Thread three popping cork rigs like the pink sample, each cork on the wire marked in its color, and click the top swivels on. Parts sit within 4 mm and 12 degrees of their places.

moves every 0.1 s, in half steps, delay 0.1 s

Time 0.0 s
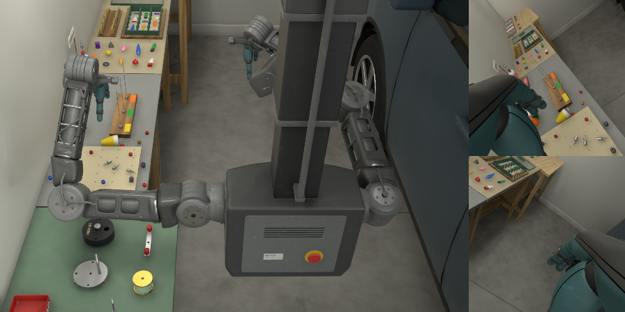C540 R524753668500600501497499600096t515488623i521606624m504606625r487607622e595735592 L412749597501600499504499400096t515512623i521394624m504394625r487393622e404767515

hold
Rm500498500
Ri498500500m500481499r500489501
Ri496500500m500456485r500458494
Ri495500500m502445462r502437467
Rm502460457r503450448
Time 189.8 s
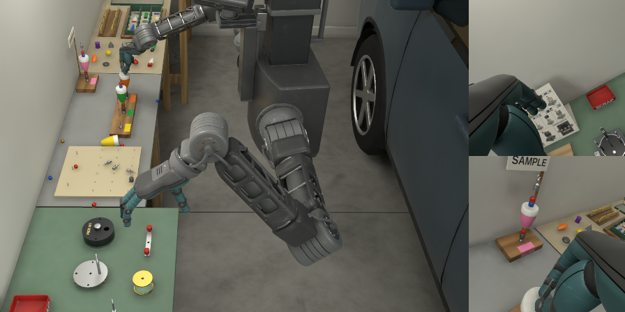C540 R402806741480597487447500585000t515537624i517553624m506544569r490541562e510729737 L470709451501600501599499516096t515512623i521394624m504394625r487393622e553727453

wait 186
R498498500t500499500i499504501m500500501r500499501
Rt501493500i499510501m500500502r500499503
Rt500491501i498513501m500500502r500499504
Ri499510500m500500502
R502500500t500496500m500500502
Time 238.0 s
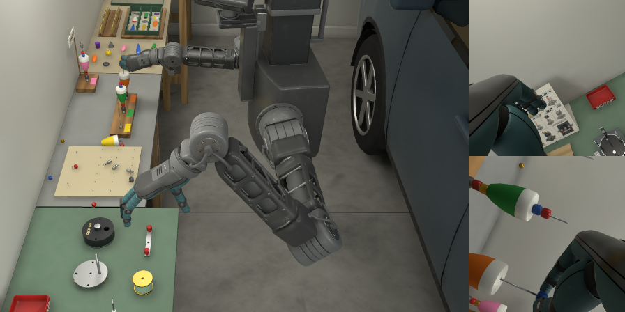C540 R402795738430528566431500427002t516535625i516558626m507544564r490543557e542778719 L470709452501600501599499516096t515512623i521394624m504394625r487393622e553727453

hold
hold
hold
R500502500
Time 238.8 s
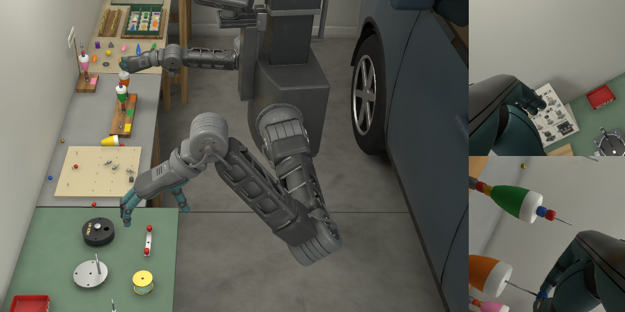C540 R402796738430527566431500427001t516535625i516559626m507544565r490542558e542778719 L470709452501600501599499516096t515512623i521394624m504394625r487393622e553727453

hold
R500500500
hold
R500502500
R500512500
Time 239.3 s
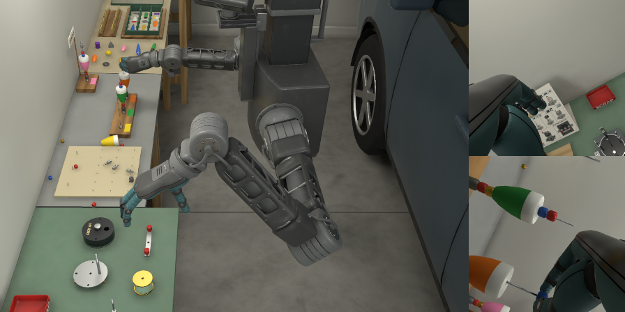C540 R402797738430527566431500427001t516535625i516558626m507544565r490542558e542778719 L470709452501600501599499516096t515512623i521394624m504394625r487393622e553727453

R500526500
R500538500
R500542500
R500534500
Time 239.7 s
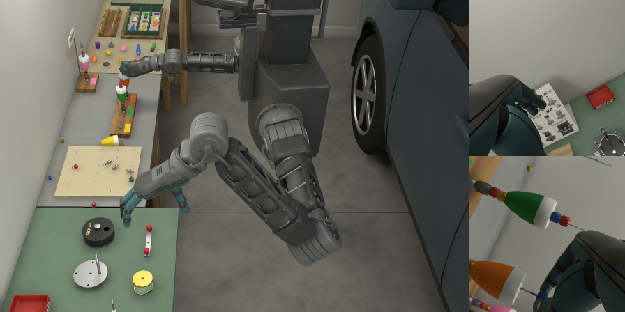C540 R402802738430528566431500427001t516535625i516558626m507544565r490542558e542780718 L470709452501600501599499516096t515512623i521394624m504394625r487393622e553727453

R500520500
hold
Rt499507498i501492498m500500501r500500501
hold
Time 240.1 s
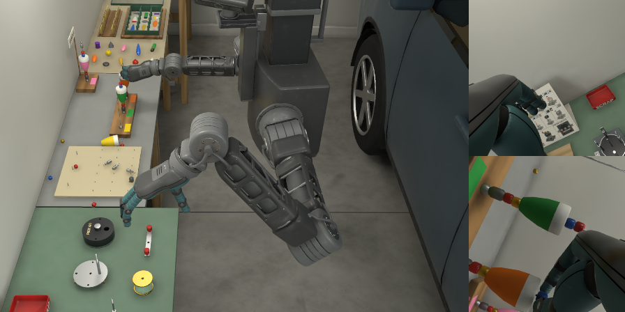C540 R402806738430527566431500427001t516535625i516558626m507544565r490542558e541781716 L470709452501600501599499516096t515512623i521394624m504394625r487393622e553727453

hold
Rt500505498i501494498
R498500500t500502499i500498499
Rt501499500i500501500
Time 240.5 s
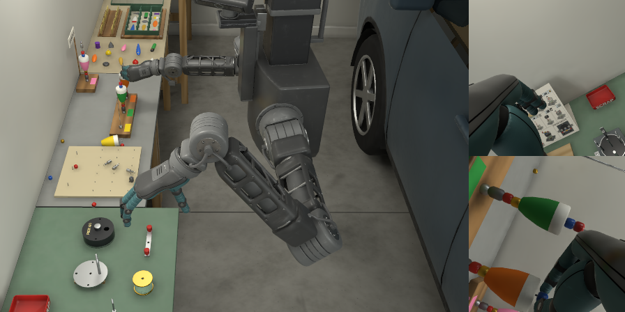C540 R402806738430527566431500427002t515534624i516558626m507544566r490542559e541781717 L470709452501600501599499516096t515512623i521394624m504394625r487393622e553727453

Rt501497500i500504500
Rt500495500i499505500
Rt500493500i499508500m500499503r500499503
Rt500496500i500505500m500498504r500499505
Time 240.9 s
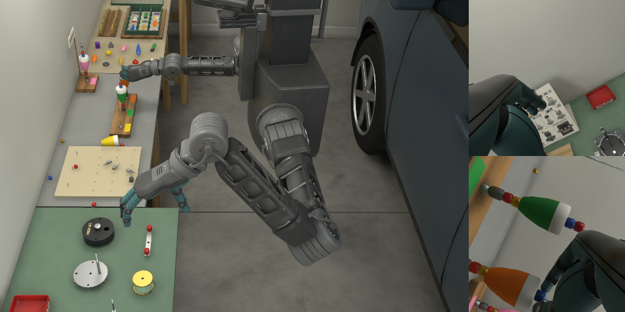C540 R402806738430527566431500427008t515530624i515563626m507544566r490542559e541781717 L470709452501600501599499516096t515512623i521394624m504394625r487393622e553727453

Rt500499500i500502499m500498504r500499505
Rm500499503r500499504
hold
Rm499500502
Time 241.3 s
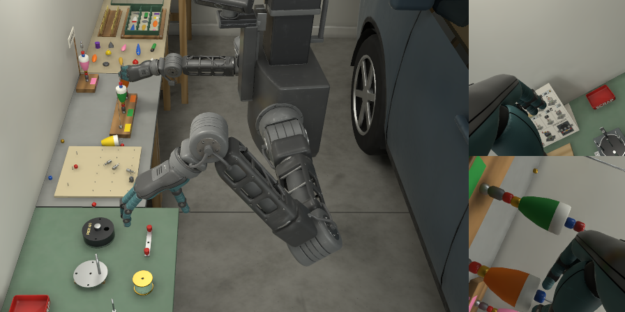C540 R402806738430527566431500427011t515528624i515566625m507542571r490540565e541781717 L470709452501600501599499516096t515512623i521394624m504394625r487393622e553727453

Rm499501502r500500501
Ri500499500
R502500500
R504498497m500501501
R507496493
R514488485m500501501
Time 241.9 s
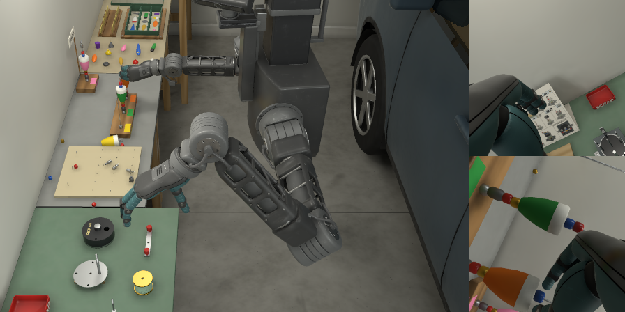C540 R403806737430527566431500427011t515528624i515565625m506543573r490540566e541781716 L470709452501600501599499516096t515512623i521394624m504394625r487393622e553727453

R519474480
R510444486
R498418498e501480518
R488402512e491468530
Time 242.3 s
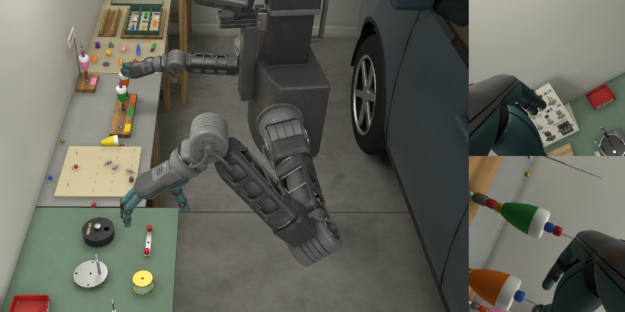C540 R405798734430527566431500427012t515528624i515565625m506543574r490540566e545781715 L471709451501600501599499516096t515512623i521394624m504394625r487393622e553727453

R487408519e486462535
R489428516e485468529
R490450510e487478519
R494474503e494490509
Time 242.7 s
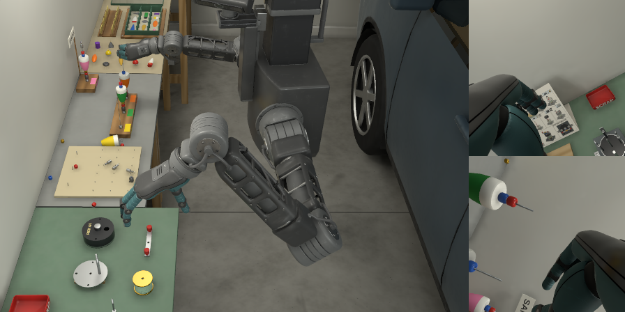C540 R403781737430528566431500427012t515528624i515565625m506543574r490540566e542774722 L470709452500600501599499516096t515512623i521394624m504394625r487393622e553727453

Re496496503
hold
hold
hold
R496502499498500500500
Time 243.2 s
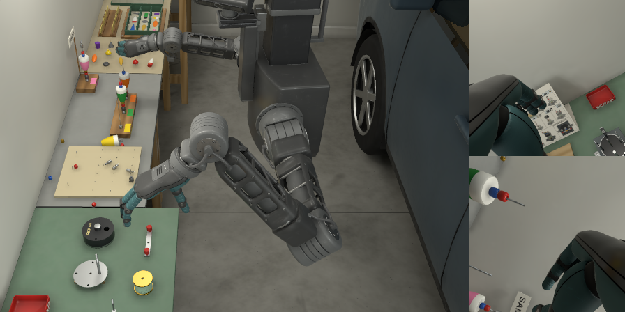C540 R402779737430528566431500427012t515528624i515565625m506543574r490540566e541773723 L470709452500600501599499516096t515512623i521394624m504394625r487393622e553727453

R489504494496498499500
R479508488493498497500
R468510480489500498500
R458512473487500496500
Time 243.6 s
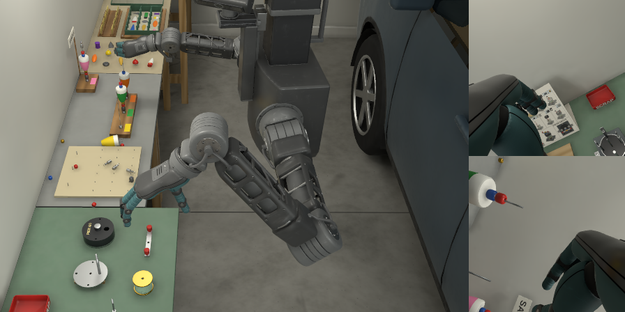C540 R400780736430530565432499427012t515528624i515565625m506543574r490540566e539772724 L470709452501600501599499516096t515512623i521394624m504394625r487393622e553727453

R449514469485500495500
R443512468484500493500e439494509
R441508468484500493500e435486512
R440502471484502491500e433482510
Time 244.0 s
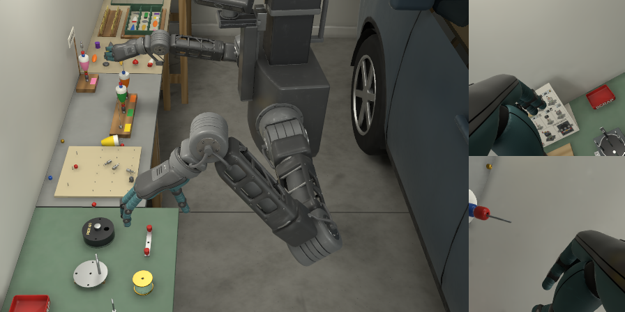C540 R390783730431539561432494427012t515528624i515565625m506543574r490540566e528774724 L470709451501600501599499516096t515512623i521394624m504394625r487393622e553727453

R441500476486506490500e430480509
R444494484488508492500e432474508
R450488495490510492500e439468509
R454482504492512491500e443464509
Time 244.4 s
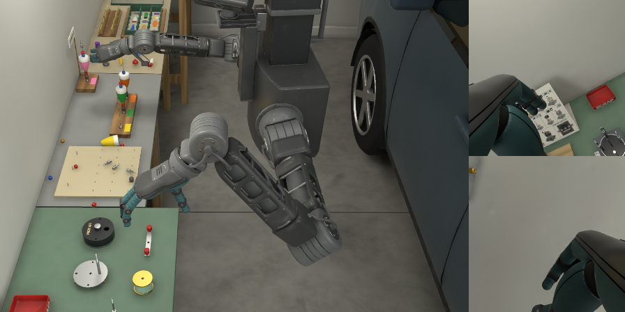C540 R378783725436549560428491431012t515528624i515565625m506543574r490540566e514770726 L470709451501600501599499516096t515512623i521394624m504394625r487393622e553727453

R460480516495514493500e451462509
R468478522495514495500e459462508
R476478527497516496500e469464508
R483478530498514498500e475468507
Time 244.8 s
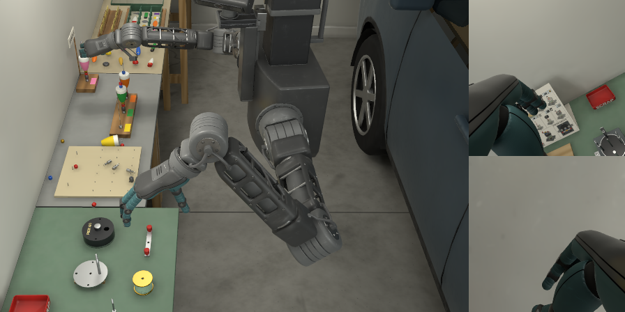C540 R370779728445555563422492438012t515528624i515565625m506543574r490540566e503762727 L470709452501600501599499516096t515512623i521394624m504394625r487393622e553727453

R487480529498512498500e481474506
R492482524500510498500e484480503
R495488515500508500500e490486502
R498494509500504500500
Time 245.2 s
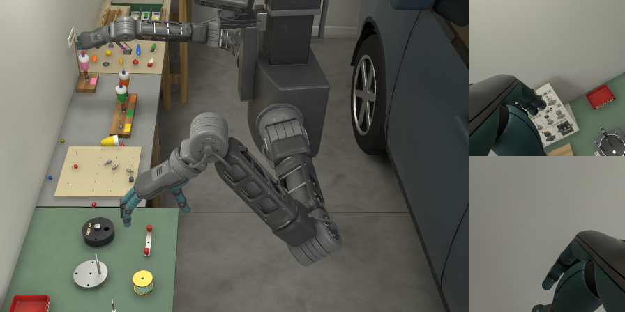C540 R367775734452556567416493446012t515528624i515565625m506543574r490540566e499757728 L470709452501600501599499516096t515512623i521394624m504394625r487393622e553727453

hold
hold
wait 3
R501504496498500500500
R501516484494502499500
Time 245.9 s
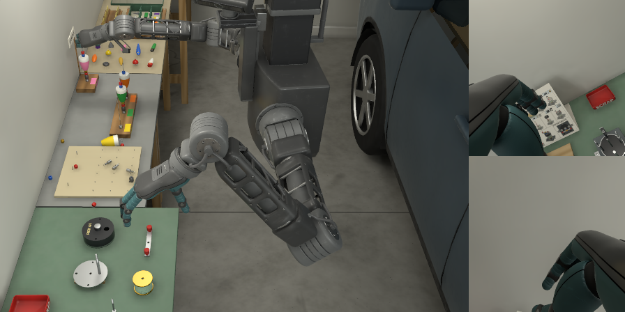C540 R367774735453556568415493448012t515528624i515565625m506543574r490540566e498756728 L470709452501600501599499516096t515512623i521394624m504394625r487393622e553727453

R504532465487504496500e495512493
R504548444480506493500e492516489
R509562427474508491500e489524486
R511576406468512490500e486534478
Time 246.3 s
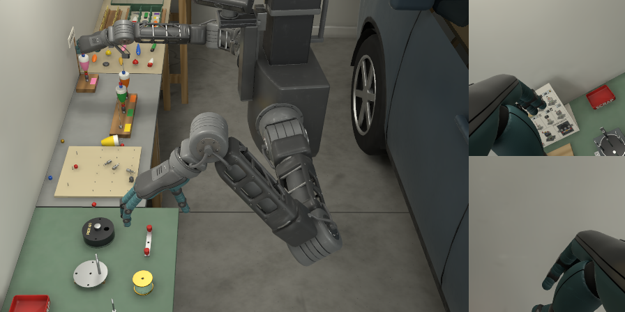C540 R368781728456563564414490451012t515528624i515565625m506543574r490540566e497758727 L470709452501600501599499516096t515512623i521394624m504394625r487393622e553727453

R517582385463514489500e483538473
R522584368461518487500e480542467
R530584352459520485500e479544463
R537578339457522486500e476546458
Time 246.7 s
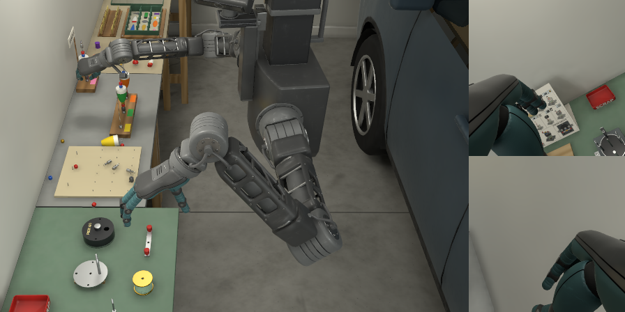C540 R372798705468581550408487463012t515528624i515565625m506543574r490540566e494766722 L470709452501600501599499516096t515512623i521394624m504394625r487393622e553727453

R545568327455524488500e475546454
R552558321457526488500e474544450
R558544320459528487500e473542444
R562530322459528489500e473538442
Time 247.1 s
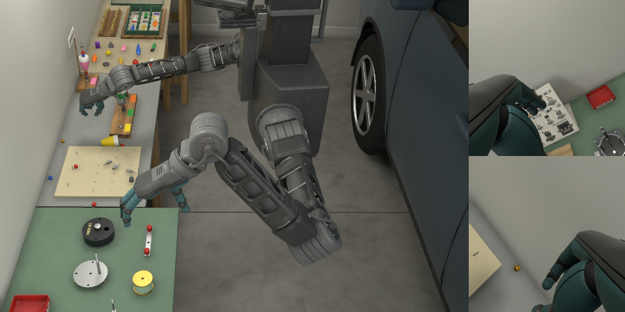C540 R382813669483595526402487483012t515528624i515565625m506543574r490540566e489775712 L470709452501600501599499516096t515512623i521394624m504394625r487393622e553727453

R566518327462528491500e475536442
R570508341464528492500e475532442
R570498353467528496500e477526443
R569490367471526497500e480522445
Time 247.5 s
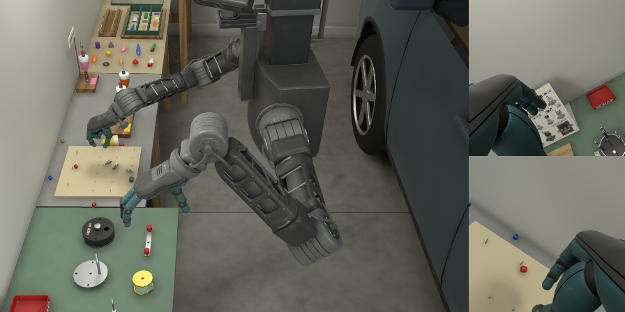C540 R396818632492600502400492506012t515528624i515565625m506543574r490540566e484783700 L470709451501600501599499516096t515512623i521394624m504394625r487393622e553727453

R566484384473524497500e480518449
R559482402475522497500e483514454
R552482421480518500500e486512460
R543482437484514499500e490508467
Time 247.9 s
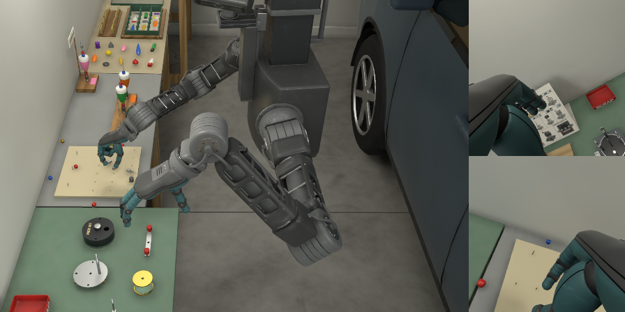C540 R410815607493598483403497524012t515528624i515565625m506543574r490540566e480787689 L470709451501600501599499516096t515512623i521394624m504394625r487393622e553727453

R534486455488510500500e491506475
R521490470492508499500e495502485
R512496486e497502492
hold
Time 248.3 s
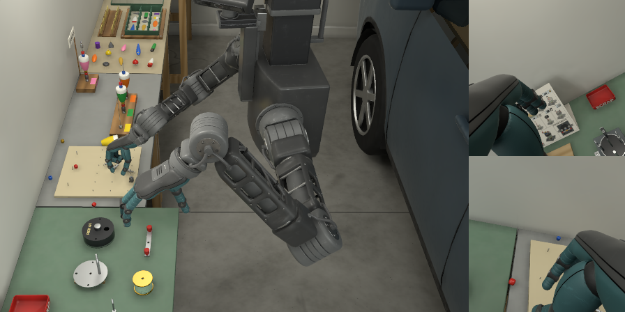C540 R418812596491596475406500533012t515528624i515565625m506543574r490540566e478788683 L470709451501600501599499516096t515512623i521394624m504394625r487393622e553727453

hold
hold
hold
R496504501
R492508499
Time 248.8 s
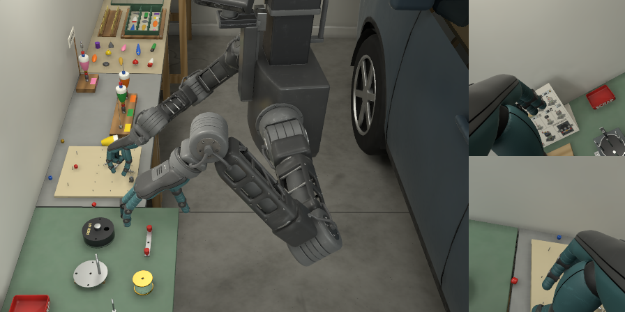C540 R418812596491596474406500533012t515528624i515565625m506543574r490540566e478788683 L470709452501600501599499516096t515512623i521394624m504394625r487393622e553727453

R482516501
R472524501498500500500
R456540504
R444552504
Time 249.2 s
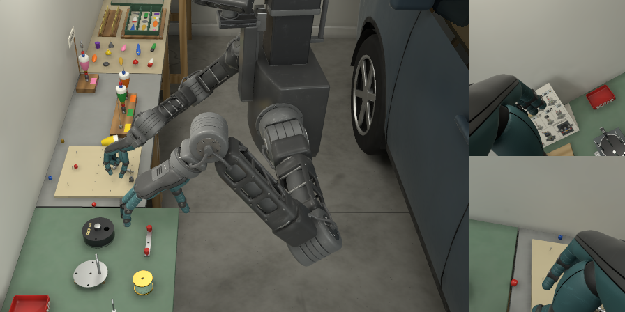C540 R414815596491596474406500533012t515528624i515565625m506543574r490540566e478788683 L470709451501600501599499516096t515512623i521394624m504394625r487393622e553727453

R438558505
R440558503
R453554499
R470546493e493500483
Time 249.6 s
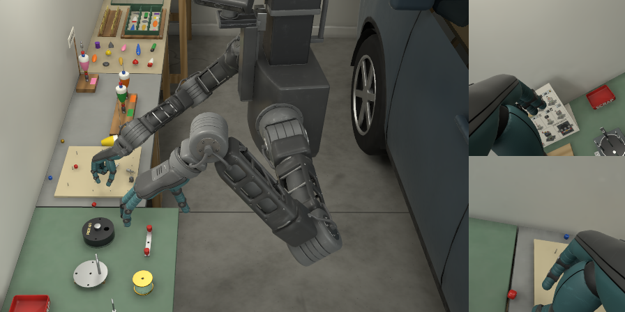C540 R402826597491596474406501533012t515528624i515565625m506543574r490540566e477789680 L470709452501600501599499516096t515512623i521394624m504394625r487393622e553727453

R484534491
R493522493
hold
hold
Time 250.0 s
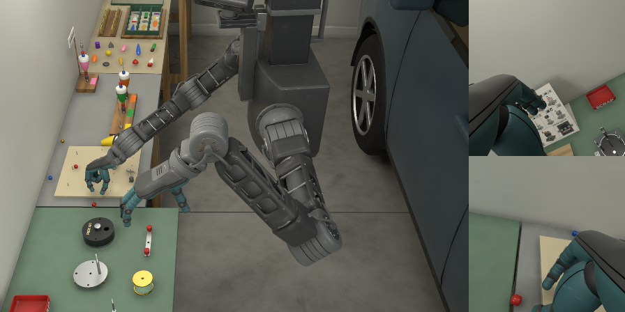C540 R398834595491596474406500533011t515528624i515565625m506543574r490540566e476789677 L470709452501600501599499516096t515512623i521394624m504394625r487393622e553727453

R500500500
hold
R500500498
R498504490
R494508481
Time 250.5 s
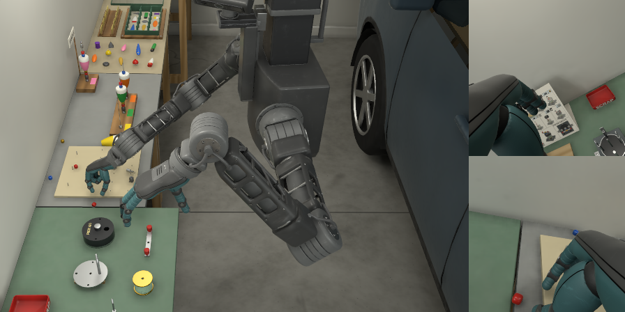C540 R398834595491596474406500533011t515528624i515565625m506543574r490540566e476789676 L470709452501600501599499516096t515512623i521394624m504394625r487393622e553727453

R490518469
R486526468
R489528476
R496524489
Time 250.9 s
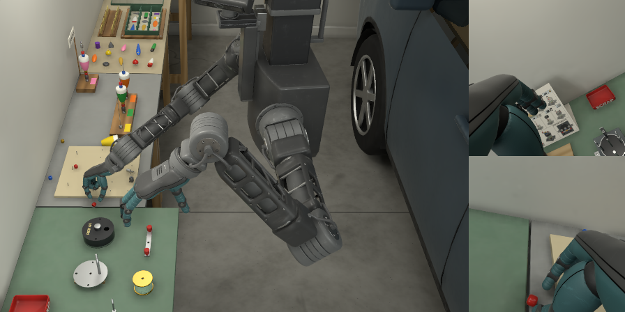C540 R396838590491596474406500533011t515528624i515565625m506543574r490540566e475790671 L470709451501600501599499516096t515512623i521394624m504394625r487393622e553727453

R500518498
R500510500
R500504498
hold
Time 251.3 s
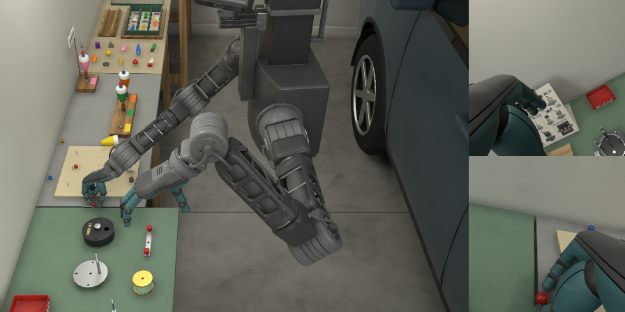C540 R395842588491596474406500533011t515528624i515565625m506543574r490540566e475791668 L470709452501600501599499516096t515512623i521394624m504394625r487393622e553727453

hold
hold
Rt500505500i500496500
hold
Rt500505500i500496500
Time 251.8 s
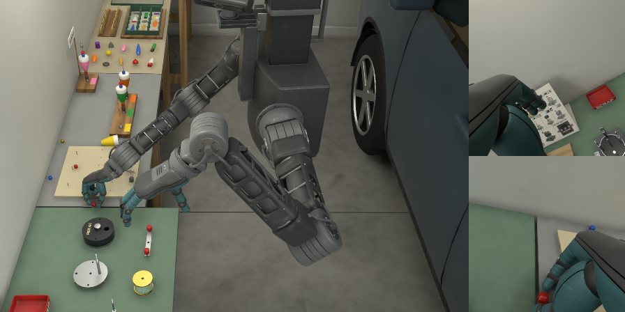C540 R395842588491596474406500533008t515530625i515564625m506543574r490540566e475791668 L470709452500600501599499516096t515512623i521394624m504394625r487393622e553727453

Rt500505500i500496500
Rt500505500i501496500
Rt500505500i501495500
Rt499503499i500497499
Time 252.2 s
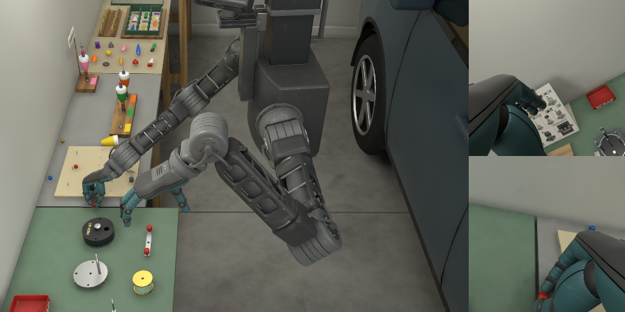C540 R395842588491596474406500533002t516535625i516560626m506544574r490540566e475791668 L470709451500600501599499516096t515512623i521394624m504394625r487393622e553727453

Rt500504498m500500498r500500498
Rm500500497r500500497
Rm500500497
Rm500500497r500501498
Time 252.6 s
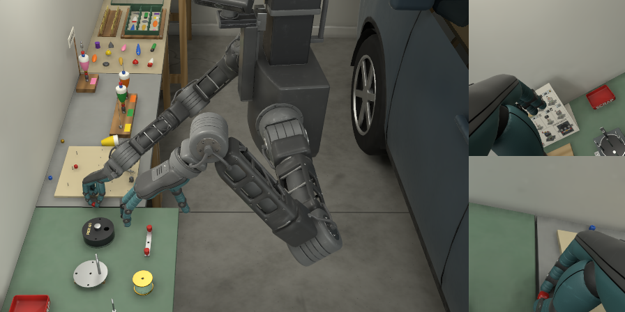C540 R395842588491596474406500533002t516535624i516560625m506544572r490540564e475791668 L470709451501600501599499516096t515512623i521394624m504394625r487393622e553727453

hold
hold
R499494504t500505499i501496499m500500499r500500499
R496486509502500502500i501495499m500500498r500500498
R493474518506498501500
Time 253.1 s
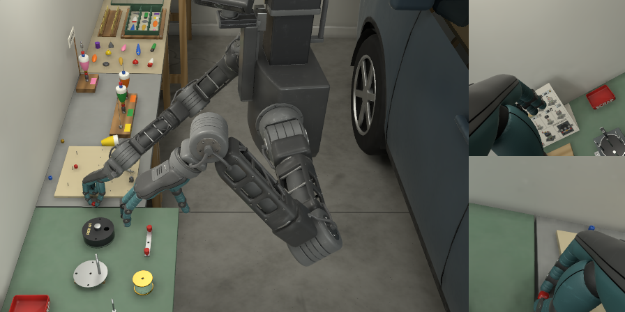C540 R395841588491596474406500533002t516535624i516560625m506544569r490541562e475791668 L470709451501600501599499516096t515512623i521394624m504394625r487393622e553727453

R493464530511494502500t500506498i501494498m500500498r500501498
R498456555519490505500m500500498e489478551
R504452579526486507500
R509454592530482507500
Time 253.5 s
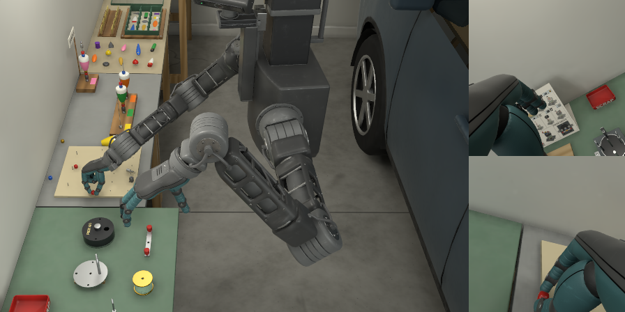C540 R394833597489598483404494528001t515535624i516559625m506544567r490542560e474788674 L470709451500600501599499516096t515512623i521394624m504394625r487393622e553727453

R515462593532482506500t501507498i501493498m500500499r500500499
R518466594532482506500t501508498i501492498m500500498r500500498
R519468594532482506500t501506499i500495499e513460581
R520470596532482506500
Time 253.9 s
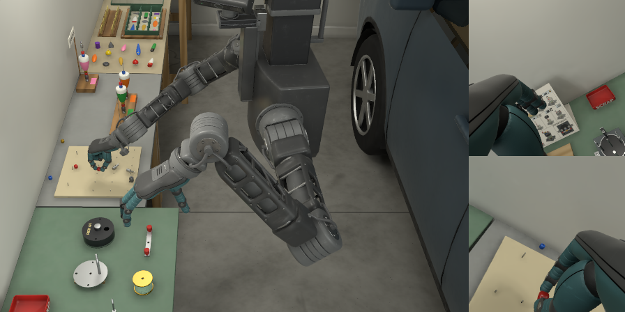C540 R397825618485599504402484513001t515535624i516559625m506544565r490542558e475782690 L470709451500600501599499516096t515512623i521394624m504394625r487393622e553727453

R522472596532482506500m500500501
R524472595532482506500i501494498r500500501
R526472595532482506500
R526474595532482508500
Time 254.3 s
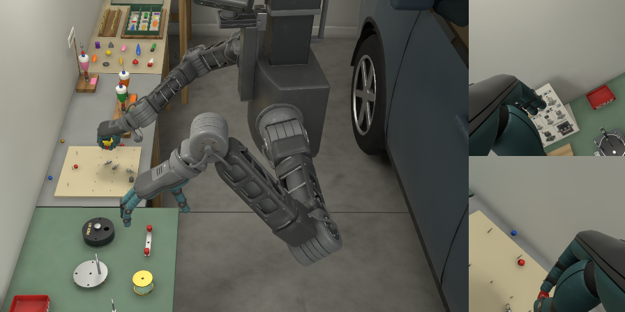C540 R401819638478595524403478496001t516535625i516559626m506544566r490542558e480773707 L470709451500600501599499516096t515512623i521394624m504394625r487393622e553727453

R526474595532482508500e539436570
R526474597532482506500
R524472597532484506500
R526476597532482506500
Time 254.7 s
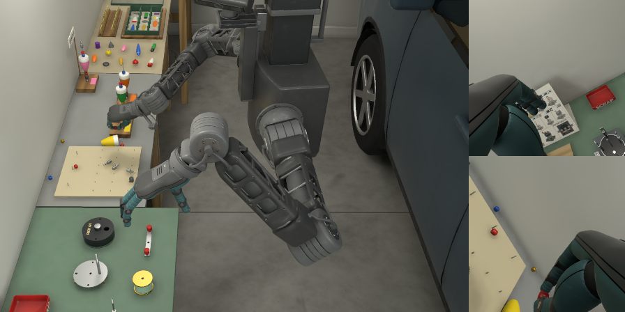C540 R406813659468585541406476478001t516535625i516559625m506544566r490542559e488760722 L470709452500600501599499516096t515512623i521394624m504394625r487393622e553727453

R524476597532482506500
R522474598532482506500
R518474598532484508500
R516474599532482508500
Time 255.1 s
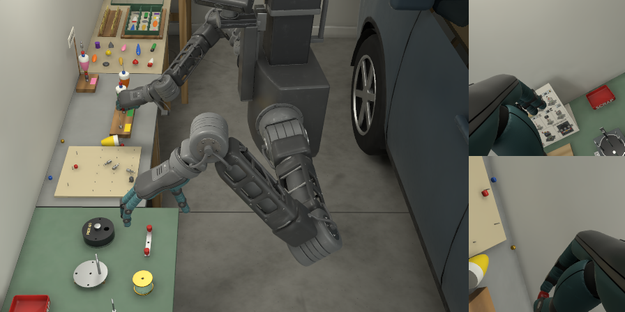C540 R411807680458572554411478460001t516535625i516559625m506544566r490542559e500744732 L470709452500600501599499516096t515512623i521394624m504394625r487393622e553727453

R512474599532482506500
R508472600532482506500
R503472601532484508500
R499474602532484508500
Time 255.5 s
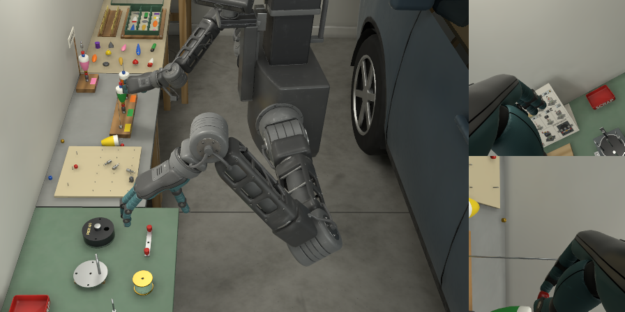C540 R412801701446556563418484445001t516535625i516559625m506544566r490542559e510727737 L470709452500600501599499516096t515512623i521394624m504394625r487393622e553727453

R494474601532482506500
R490474601530482507500
R488476598530482507500
R485482582525486505500
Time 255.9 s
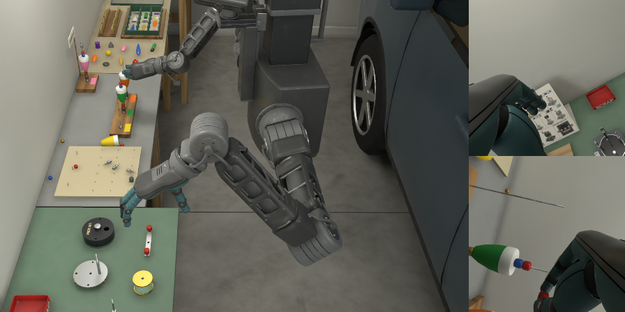C540 R410795722436538566427494432001t516535625i516559625m506544566r490542559e517715737 L470709452500600501599499516096t515512623i521394624m504394625r487393622e553727453

R485488562519490505500
R485492537511494504500
R488496523
R492498510
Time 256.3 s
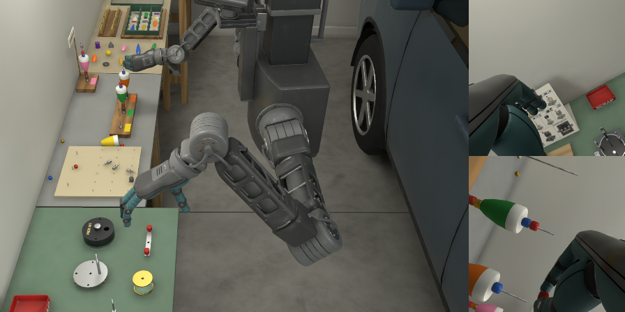C540 R407792734430528566432500427001t516535625i516559625m506544566r490542559e519712737 L470709452500600501599499516096t515512623i521394624m504394625r487393622e553727453

R496500503502500500500
hold
R500502498500500500500
R500500500
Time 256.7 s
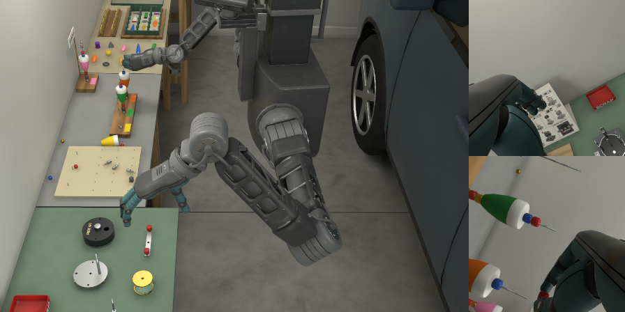C540 R406792735430527566432501427001t516535625i516559625m506544566r490542559e518713737 L470709452501600501599499516096t515512623i521394624m504394625r487393622e553727453

R495500505
R490500510
R484506513
R481510516
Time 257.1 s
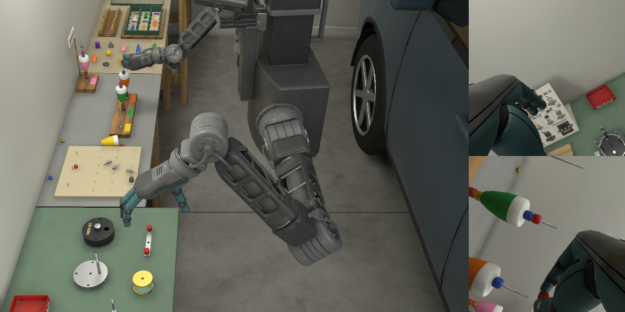C540 R405792736430527566432500427001t516535625i516559625m506544566r490542559e518713737 L470709452501600501599499516096t515512623i521394624m504394625r487393622e553727453

R486510513
R495508505
R500510502
R500510500
